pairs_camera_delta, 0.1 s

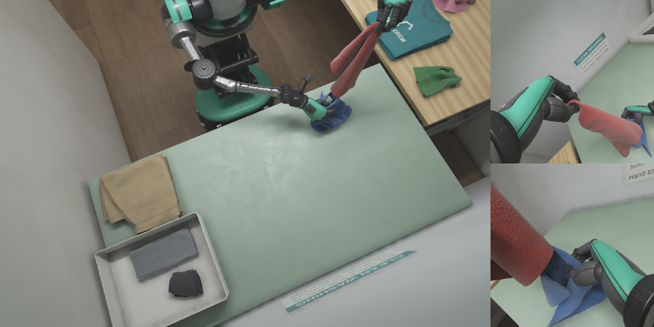R 364 -238 1234, 74 -21 64, 49 82 -29, 0, tips 18 46 121, 26 57 125, 5 55 124, -13 51 122, -28 53 110. L 408 -415 881, 5 55 83, -9 -83 56, 0, tips 16 -44 123, 25 -57 126, 4 -56 125, -13 -50 121, -28 -52 110. Base. Camera 1206, -2 -29 -96

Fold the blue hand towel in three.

R: position x=-8 y=+7 z=+3 rotation rx=-0.5 ry=-1.3 rz=-0.7 thumb thumb_x=+1 thumb_y=+24 thumb_z=-13 index index_x=-5 index_y=-19 index_z=-8 middle middle_x=+0 middle_y=-8 middle_z=-4 ring ring_x=+0 ring_y=+0 ring_z=+0 little little_x=+0 little_y=+0 little_z=+0 | L: position x=+4 y=-3 z=-1 rotation rx=-0.1 ry=+0.0 rz=+0.0 thumb thumb_x=+3 thumb_y=-28 thumb_z=-16 index index_x=-6 index_y=+20 index_z=-9 middle middle_x=+0 middle_y=+10 middle_z=-5 ring ring_x=+0 ring_y=+0 ring_z=+0 little little_x=+0 little_y=+0 little_z=+0 | base forward=+0 left=+0 turn_left=+0.0
